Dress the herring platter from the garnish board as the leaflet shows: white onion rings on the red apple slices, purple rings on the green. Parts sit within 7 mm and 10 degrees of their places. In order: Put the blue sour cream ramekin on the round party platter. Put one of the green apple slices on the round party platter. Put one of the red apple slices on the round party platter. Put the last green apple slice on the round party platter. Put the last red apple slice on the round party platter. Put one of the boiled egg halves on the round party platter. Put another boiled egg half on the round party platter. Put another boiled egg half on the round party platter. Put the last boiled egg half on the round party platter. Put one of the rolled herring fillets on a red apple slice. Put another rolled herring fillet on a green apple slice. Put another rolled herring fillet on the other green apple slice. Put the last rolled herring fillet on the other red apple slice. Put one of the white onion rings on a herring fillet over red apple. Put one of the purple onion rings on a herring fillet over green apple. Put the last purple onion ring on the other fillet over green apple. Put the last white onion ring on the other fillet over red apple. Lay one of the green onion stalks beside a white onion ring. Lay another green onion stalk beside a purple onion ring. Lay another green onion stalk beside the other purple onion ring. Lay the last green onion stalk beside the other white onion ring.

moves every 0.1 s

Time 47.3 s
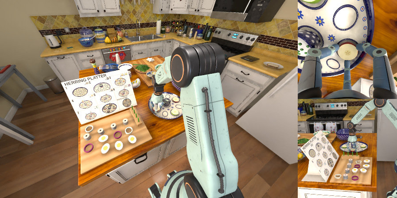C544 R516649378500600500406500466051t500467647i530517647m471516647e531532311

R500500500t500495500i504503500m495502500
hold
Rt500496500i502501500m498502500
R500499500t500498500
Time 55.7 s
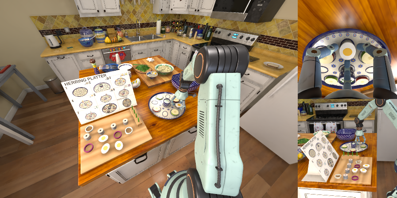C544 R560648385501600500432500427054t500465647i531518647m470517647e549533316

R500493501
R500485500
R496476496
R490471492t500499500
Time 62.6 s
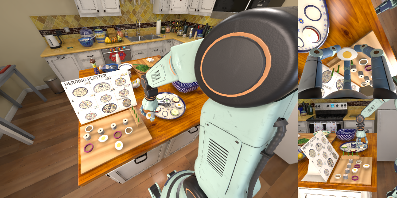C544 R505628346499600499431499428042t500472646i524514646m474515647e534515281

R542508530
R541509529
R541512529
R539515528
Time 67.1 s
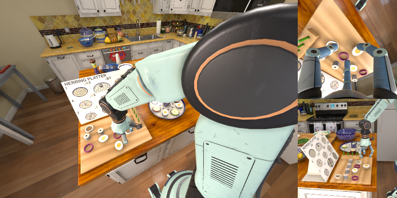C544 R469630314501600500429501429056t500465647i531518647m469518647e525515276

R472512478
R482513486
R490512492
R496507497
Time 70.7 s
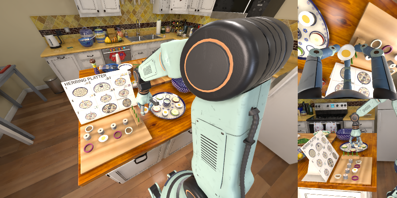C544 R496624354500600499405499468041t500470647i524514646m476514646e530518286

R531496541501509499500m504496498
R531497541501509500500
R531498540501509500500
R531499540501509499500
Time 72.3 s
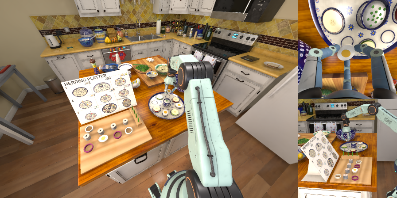C544 R543638415500600500401500513042t500470647i524514647m475514646e543551331

R499517499
R500508500
R500503499
hold
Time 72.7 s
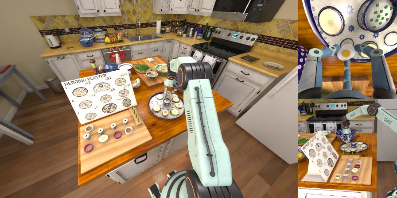C544 R543642415500600500401500513042t500470647i524514647m475514646e543552332

hold
R499505500
R500510500
R500511500
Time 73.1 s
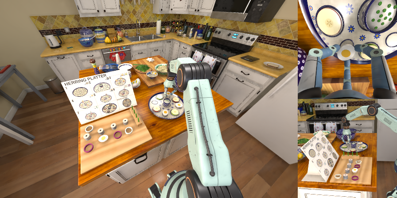C544 R543644415500600500401500513042t500470647i524514647m475514646e543553332

R500510499
R500507499
R500505500t500504499i497497499m504498499
R500503500t500501500i499499500m501499500
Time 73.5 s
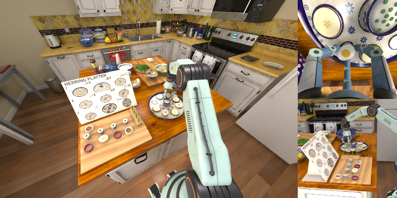C544 R543647415500600500401500513042t500470647i525514647m475514646e543554333

Rt500499500i501501500m499500500
Rt500497500i503502500m497501500
R500501500t500495500i504503500m496502500
Rt500495500i505503500m495503500
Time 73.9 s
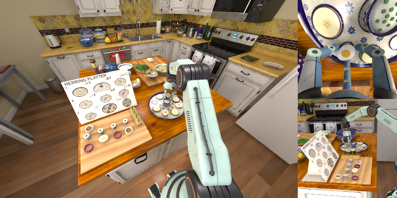C544 R543648415500600500401500513050t500466647i528516647m472516647e543554333

Rt500497500
R500498500
R500492500m500501500
R500484500
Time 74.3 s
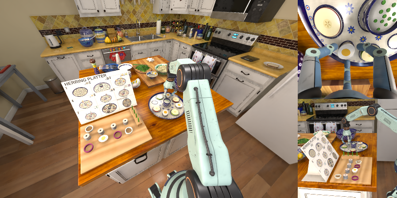C544 R543645414500600500401500513055t500464647i531518647m469518647e543553333

R500474500
R500466500
R498456499
R495451496m499500500
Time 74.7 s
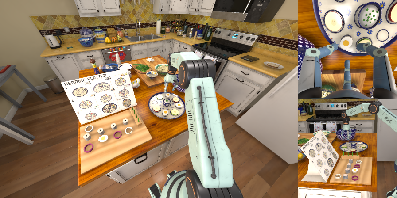C544 R542628414500600501401500513055t500464647i531518647m469518647e543548329

R485455487499498500500
R475463478499496500500
R468473471500494500500
R463481467500492500500
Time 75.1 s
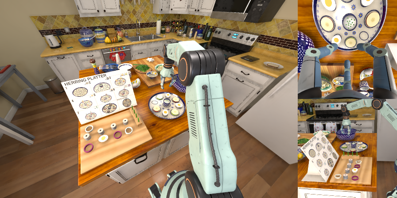C544 R530614404500600501400500506056t500464647i531518647m469518647e539537320

R461488465499492500500
R460493465499492500500
R460498465499491500500
R460500464499491500500
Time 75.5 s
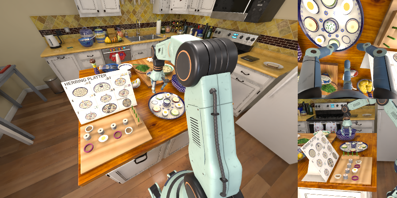C544 R512611388500600500400500492056t500464647i531518647m469518647e533528307

R461502464499492500500
R461503465500492500500
R460505465500492501500
R460506464499492501500
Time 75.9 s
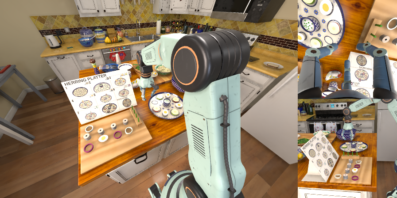C544 R495613372500600501402501480056t500464647i531518647m469518647e528523297

R461507465499492500500
R461508465499491500500
R461509465500491501500
R461510465500492501500
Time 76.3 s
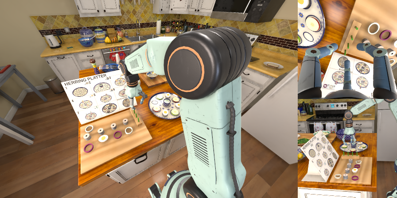C544 R477617356501600501405501468056t500464647i531518647m469518647e524521291

R461511465499492501500
R461512466499492501500
R461512467500492501500
R462513466500492500500
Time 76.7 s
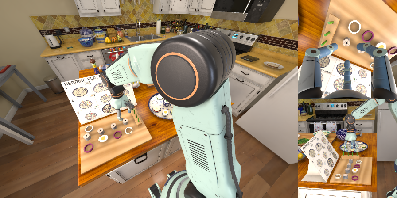C544 R462621343500600501410501457056t500464647i531518647m469518647e518521288

R462514466499492500500
R461515465499491501500
R462516466500491501500
R464517468500492501500
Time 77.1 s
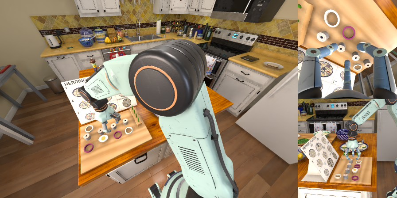C544 R443629325501600501417501445056t500464647i531518647m469518647e509524286

R469517472499492501500
R475515478499492501500
R483512485500493500500
R490510490500495500500
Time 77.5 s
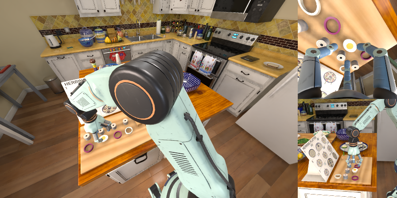C544 R433635317501600501423501436056t500464647i531518647m469518647e501528285

R495505496
hold
hold
R500500500
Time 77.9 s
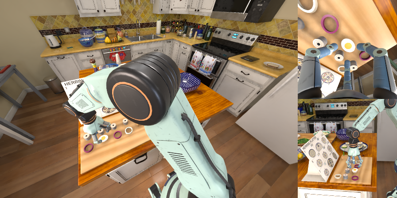C544 R432636316500600500424500435056t500464647i531518647m469518647e500529285

R500502500
R501509500500498500500
R501516500500496500500
R501519500
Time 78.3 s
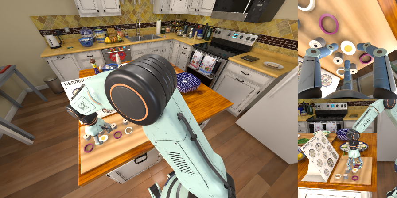C544 R432641316500600500426500432056t500464647i531518647m469518647e499530286

R500517500t500507500i495497500m505497500
R500513500t500502500i498499500m502499500
R500508500t500505498i493496498m506497498
Rt500506500i495497500m504498500
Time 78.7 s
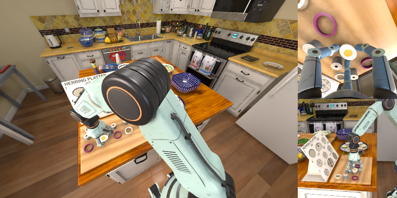C544 R432646316500600500426500432045t500469646i526515646m473516646e497532287

R500501500t500505500
Rt500499500i499500500m500500501
Rt500502498i495497497m505497498
hold
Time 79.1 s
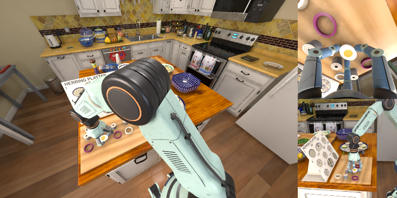C544 R432646316500600500426500432043t500470646i525514646m474515646e496532287

Rt500505499i494496498m506497498
R500499500
R500493500i494497499
R500485500
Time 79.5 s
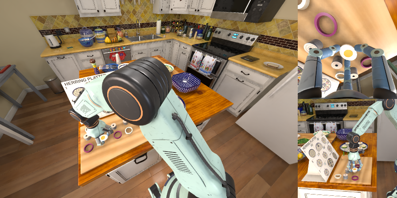C544 R432644316500600500426500432042t500471646i525514646m474515646e497532287

R502475502
R505468505
R513466513499501500500
R522468522499503500500
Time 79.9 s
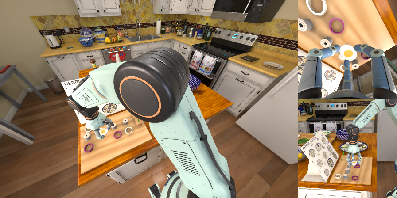C544 R437630320500600500425500433042t500471646i525514646m474515646e503527285

R529474529500505500500
R533481532500506500500
R534487534500506499500
R535492535500506499500
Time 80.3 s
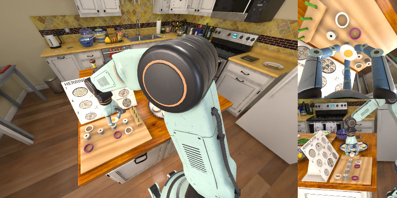C544 R451622335500600500420499440042t500471646i525514646m474515646e513523286

R535495535500506499500
R536497535500507499500
R536499535501507500500
R536501535501506500500
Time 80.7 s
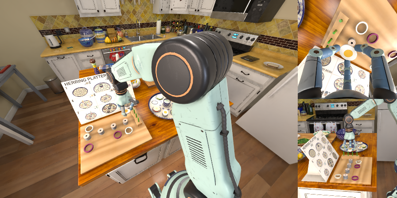C544 R467621350499600500414499448042t500471646i525514646m474515646e519522290

R536503535500506499500
R535504535500506499500
R535506535501506499500
R536507535501507500500t500503499m506498499
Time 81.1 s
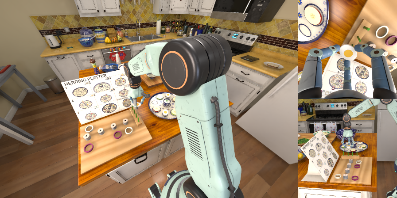C544 R483624366500600499410500457042t500471646i525514646m474515646e522524297

R535508535501507500500
R535510535500506499500
R534512534500506499500
R535514534501506500500
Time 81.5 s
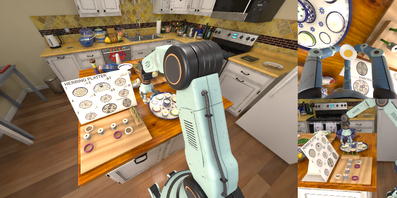C544 R497628380500600499406499465042t500471646i525514646m474515646e526529306

R533516533501506500500
R532519532501507499500
R526520526501507499500
R520520519501506500500
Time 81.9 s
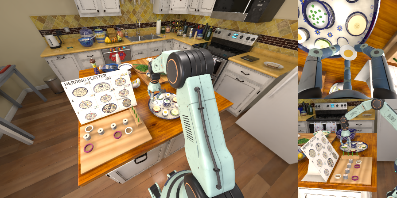C544 R510636393500600500403500474042t500471646i525514646m474515646e529537316

R512517511501505500500
R505513506500504500500
R501507502
R500503500
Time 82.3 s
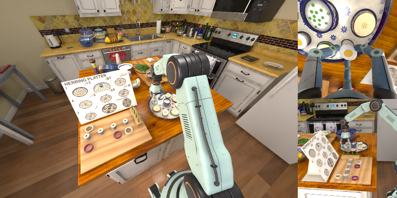C544 R514642396500600499402500480042t500471646i525514646m474515646e530540320

hold
hold
R500505501
R500510501
R500511501
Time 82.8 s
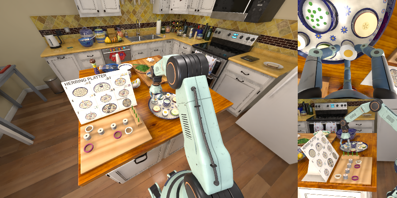C544 R514644397500600499402500480042t500471646i525514646m474515646e530541321

R500509500
R500507500
R499505500t500502500i495498499m504498499
R499503500t500501500i498499500m502499500
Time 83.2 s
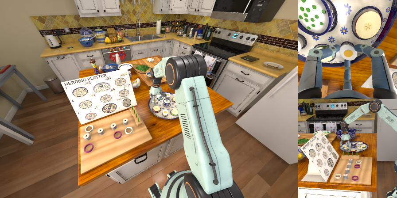C544 R514647397500600500402500480043t500471646i525514647m474515646e530543323

R500501500t500499500i501500500m499501500
Rt500497500i503502500m497502500
R500501500t500495500i504503500m496503500
hold
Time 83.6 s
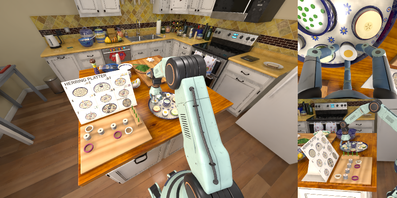C544 R514647397500600500402500480049t500468647i528516647m472517647e530543323

Ri503502500m498501500
R500499500t500499500
R500493500m499500500
R500485500
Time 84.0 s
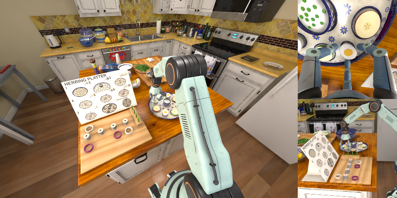C544 R514645397500600500402500480054t500465647i531518647m470518647e530542322

R497477497
R492471492t500505500i495497500m504497500
R483469483t500503499i496497499m504497499
R474472475t500504500i496498500m504498500
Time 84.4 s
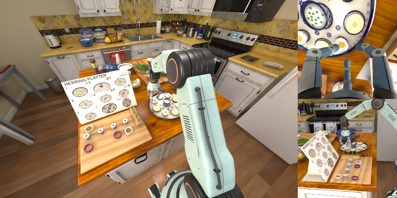C544 R508633391500600500402500480047t500468646i527516646m473516646e529536316

R469478470t500503500i496498499m504498499
R466484468500500500500t500501500i499499500m501500500
R465489466t500503499i496497499m504498499
R465493466t500499500i501500500m499500500
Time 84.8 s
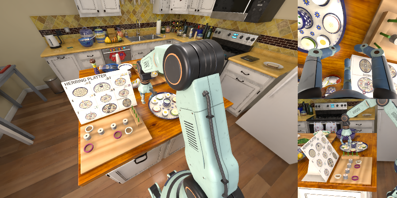C544 R495627379500600501402500480042t500471646i525514646m475515646e525528305

R464496465t500499501
R464499466t500499501m498501501
R464501465
R465504466
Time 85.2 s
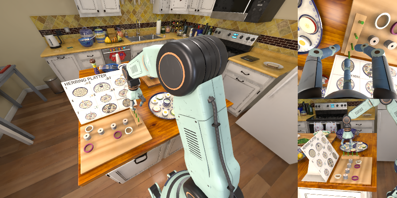C544 R477626361500600500402500480044t500470647i526515646m474515647e521525297

R465508466
R465511467
R471513472
R479514479
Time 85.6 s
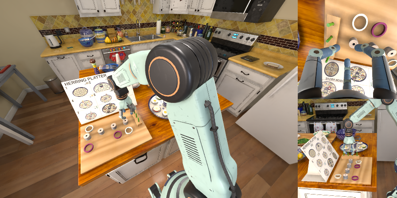C544 R463631348500600500402500480044t500470647i526515646m474515647e516525294

R487514487
R493513493500500500500
hold
R500502500
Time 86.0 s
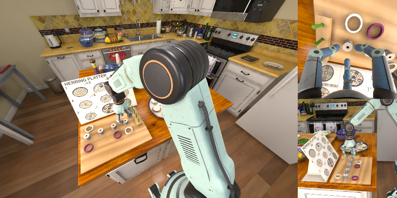C544 R461635345500600500402500480044t500470647i526515646m474515647e513526294

hold
R500500500
R500501500
R500509500
R499517500
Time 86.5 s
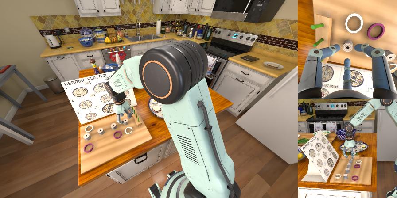C544 R460637345500600500402500480044t500470647i526515646m474515647e512527294

R499519500
R500517500t500506500i496498501m506497500
R501513500t500502499i499500500m502499499
R500508500t500505498i494497498m507496498
